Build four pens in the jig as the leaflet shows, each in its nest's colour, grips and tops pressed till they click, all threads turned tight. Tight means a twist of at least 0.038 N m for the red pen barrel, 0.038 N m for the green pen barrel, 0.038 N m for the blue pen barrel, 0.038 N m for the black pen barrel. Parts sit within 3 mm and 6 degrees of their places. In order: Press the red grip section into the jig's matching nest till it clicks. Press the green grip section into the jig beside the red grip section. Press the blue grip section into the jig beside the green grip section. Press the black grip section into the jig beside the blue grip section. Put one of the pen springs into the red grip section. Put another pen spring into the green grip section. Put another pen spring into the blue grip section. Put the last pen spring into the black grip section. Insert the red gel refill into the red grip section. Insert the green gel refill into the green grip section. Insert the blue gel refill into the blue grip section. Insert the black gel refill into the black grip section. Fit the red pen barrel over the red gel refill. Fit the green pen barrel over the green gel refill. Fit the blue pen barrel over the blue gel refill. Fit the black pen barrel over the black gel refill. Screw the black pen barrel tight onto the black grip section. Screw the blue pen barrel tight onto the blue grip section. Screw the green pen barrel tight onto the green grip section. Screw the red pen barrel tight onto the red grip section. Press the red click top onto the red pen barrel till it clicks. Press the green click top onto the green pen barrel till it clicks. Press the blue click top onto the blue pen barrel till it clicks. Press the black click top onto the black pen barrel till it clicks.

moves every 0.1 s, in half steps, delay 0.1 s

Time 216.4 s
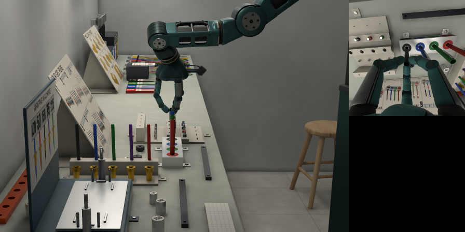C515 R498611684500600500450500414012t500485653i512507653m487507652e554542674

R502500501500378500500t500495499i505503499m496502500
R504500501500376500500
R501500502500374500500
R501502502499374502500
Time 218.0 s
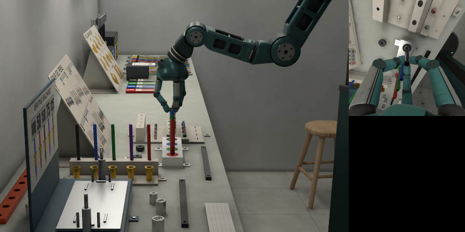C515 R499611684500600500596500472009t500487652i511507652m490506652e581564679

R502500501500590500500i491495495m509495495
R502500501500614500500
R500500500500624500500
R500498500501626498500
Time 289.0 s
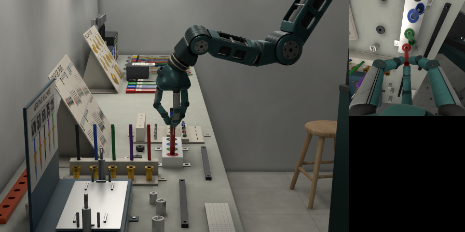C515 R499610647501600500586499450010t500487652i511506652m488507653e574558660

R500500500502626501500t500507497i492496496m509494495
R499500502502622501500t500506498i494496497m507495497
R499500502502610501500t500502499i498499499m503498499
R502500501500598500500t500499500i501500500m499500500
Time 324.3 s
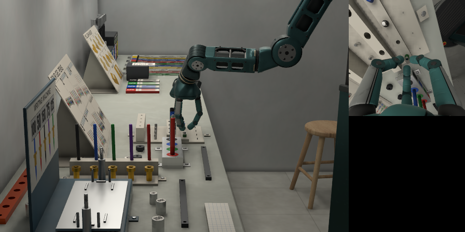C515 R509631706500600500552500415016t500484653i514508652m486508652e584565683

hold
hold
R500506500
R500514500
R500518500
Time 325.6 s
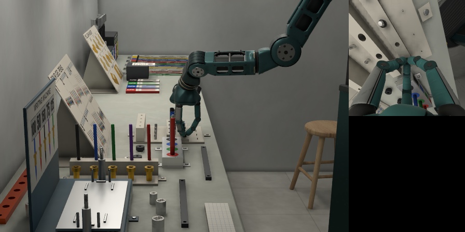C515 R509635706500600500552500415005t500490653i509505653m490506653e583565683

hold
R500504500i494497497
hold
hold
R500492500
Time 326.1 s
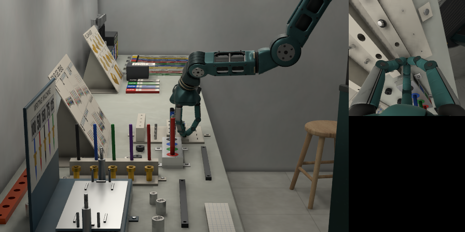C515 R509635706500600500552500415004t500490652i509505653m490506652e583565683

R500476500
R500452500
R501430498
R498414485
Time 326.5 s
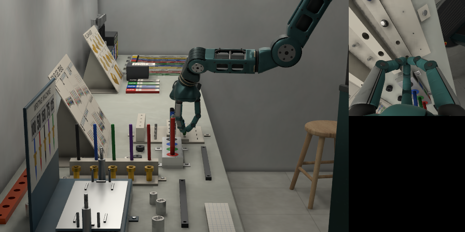C515 R509629706500600500552500415004t500490652i509505653m490506652e584566683

R493406465
R486410443
R483418425
R478432409
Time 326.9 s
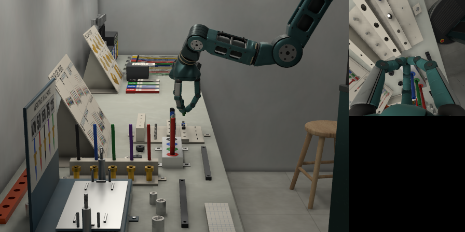C515 R508610697499600500552500415004t500490652i509505653m490506652e581564679

R477444401
R476464394
R475480390
R478492397
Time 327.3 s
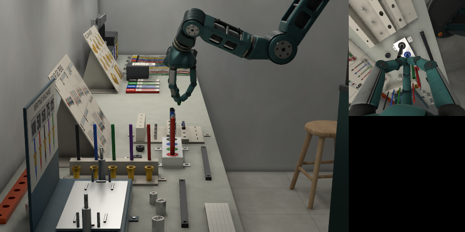C515 R503600677500600500552500415004t500490652i509505653m490506652e574560670

R480500412
R485508438
R491514464
R497512487
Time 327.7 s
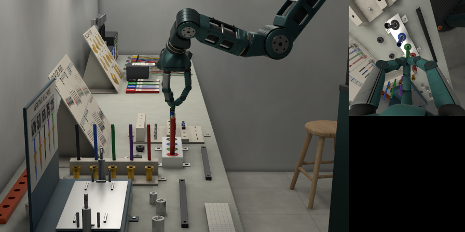C515 R499601660500600500552500415004t500490652i509505653m490506652e570556663

R501506498
hold
hold
hold
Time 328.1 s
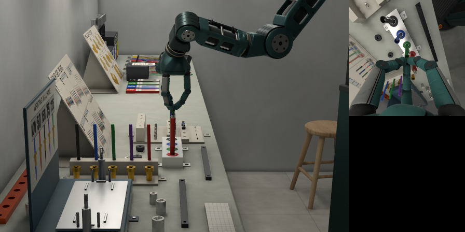C515 R499602659500600500552500415004t500490652i509505653m490506652e570556663

R500502500
R499506502
R501510502
R501512502
R500510500
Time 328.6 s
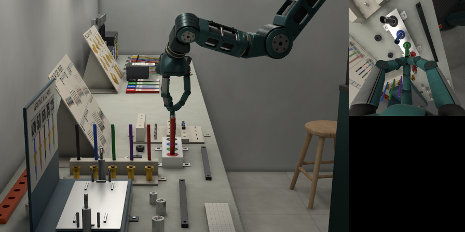C515 R499603660500600500552500415004t500490652i509505653m490506652e570556663

R500508500
R500506500
hold
R500500500
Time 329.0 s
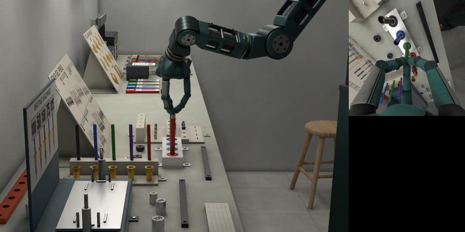C515 R499605660500600500552500415004t500490652i509505653m490506652e571556663

hold
R500500500t500506497i492495495m507495496
R500508500t500511494i485491490m514491491
R502516501t500518490i478487483m522487484
R504520501t500518490i477487483m523486483
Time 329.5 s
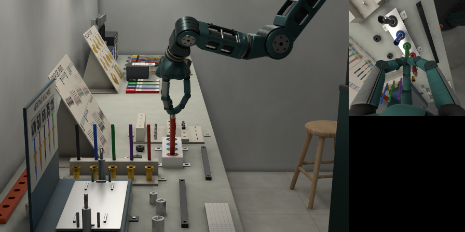C515 R499606660500600500552500415003t500491652i508505652m491505652e571556663

R504526499t500517490
R504528501m522487484
R504526501t500517489
R502516501
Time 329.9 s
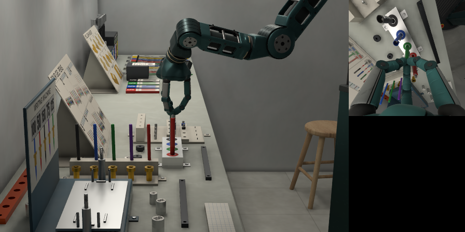C515 R499606659498600500552501415002t500492651i507504651m491505651e571556664

R500504500
R500498500
R500494500501500498500
R500494500
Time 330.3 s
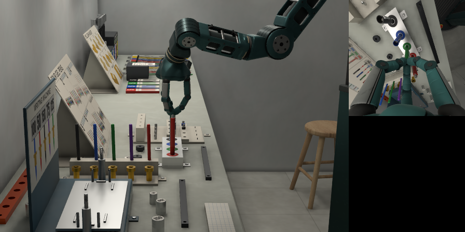C515 R499606659500600500552500415002t500492651i507504651m491505651e571557663

hold
hold
R502500501
hold
hold
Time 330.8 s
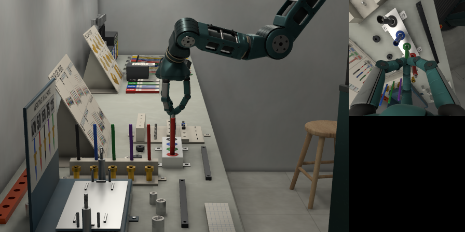C515 R499606660500600500552500415002t500492651i507504651m491505651e571556663

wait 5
Rt500512493i484491489m517491489
Rt500504498i495497497m505497497
Rt500499500i501500500m499500500
Rt500499500i501501500
R500500500t500498500i501501500m499501500
Ri502501500m498501500
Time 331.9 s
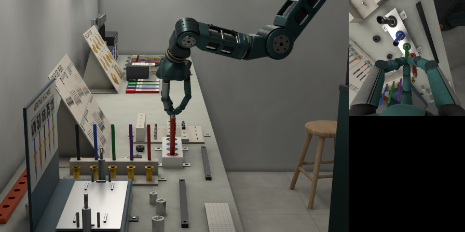C515 R499606660500600500552500415007t500489652i510506652m489507652e571556663

Rt500497499i503502499m497502499
hold
Rt500497500i503502500m499501500
Rt500497501i502501501
R500496500i502501501m499500501
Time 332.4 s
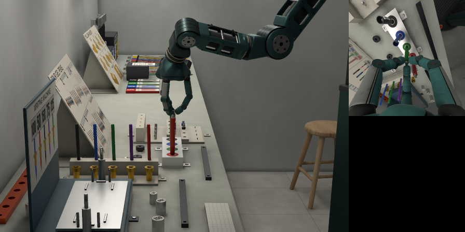C515 R499606660500600500552500415013t500486651i513507651m486508651e571556663

R500486500t500498501
R500474500
R499468504
R501472513
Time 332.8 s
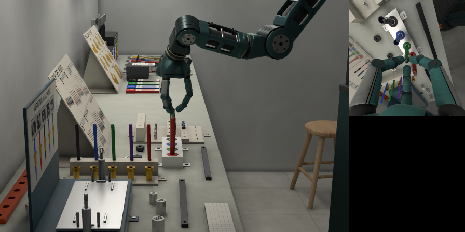C515 R499602660500600500552500415016t500484652i514508652m486508652e570556663

R505482535
R507494560
R510500586
R514502603
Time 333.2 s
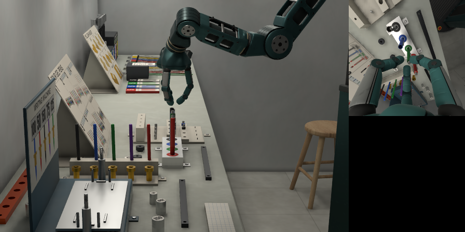C515 R500599668500600500552500415016t500484652i514508652m486508652e572558669

R514500611
R514500611
R514504611
R514514611
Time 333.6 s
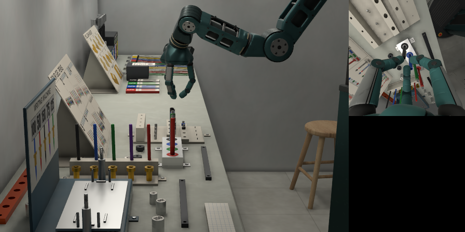C515 R503599691500600500552500415016t500483652i514508652m486508652e575561679

R513530607
R513546601
R512558594
R511566590
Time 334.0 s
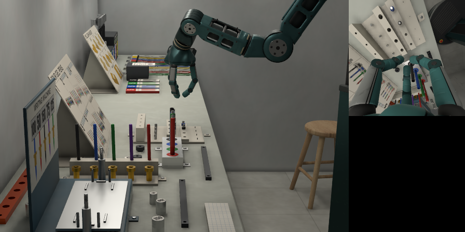C515 R505605710500600499552499415016t500483652i514508652m486508652e578562685

R512572586
R511570584
R510570581
R508564572
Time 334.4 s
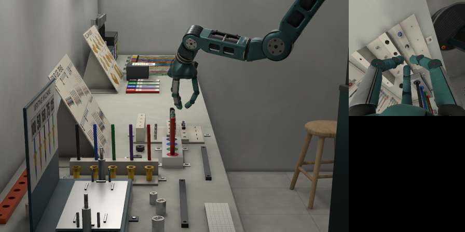C515 R508621731501600499552499415016t500483652i514508652m486508652e579561694

R507550552
R503530530
R501516511
R501506504
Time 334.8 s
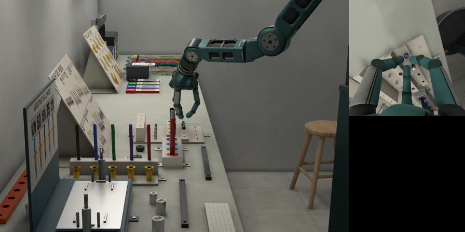C515 R509631740500600499552499415016t500483652i514508652m486508652e577559698

hold
R500500500
hold
hold
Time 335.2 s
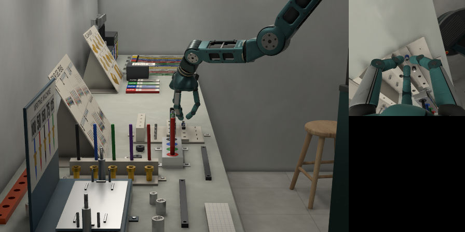C515 R509631740500600500552500415016t500483652i514508652m486508652e577559698

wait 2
R500506500
R500514500
R500518500
R500518500t500503500i499499500m502499500
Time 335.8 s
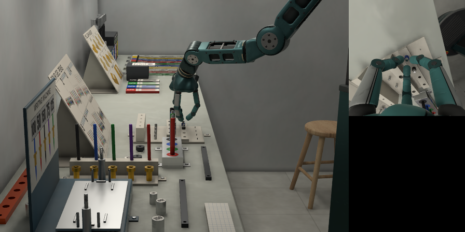C515 R509632740500600500552500415016t500483652i514508652m486508652e577559699

R500514500t500505500i497498500m504498500
R500508500t500505500
Rt500505500i497498500m504498500
Rt500505500i496498500m504498500
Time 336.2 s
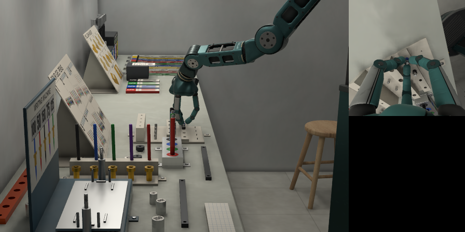C515 R509635740500600500552500415009t500488652i512507652m489506652e576558699

Rt500505500m504498500
R500502500t500501499i499500499m501499499
Rt500504497i495497497m506497496
R500504500
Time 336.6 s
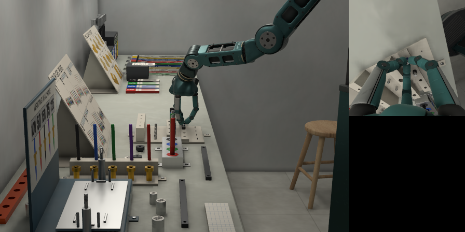C515 R509635740500600500552500415005t500491653i510506653m490506653e576558699

hold
hold
R502492501
R501480498
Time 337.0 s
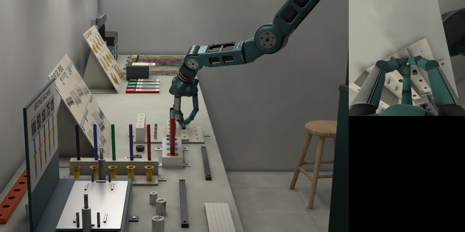C515 R509635740500600500552500415004t500491652i510506652m491505652e576558699

R499458496
R499438487
R496422470
R493416448
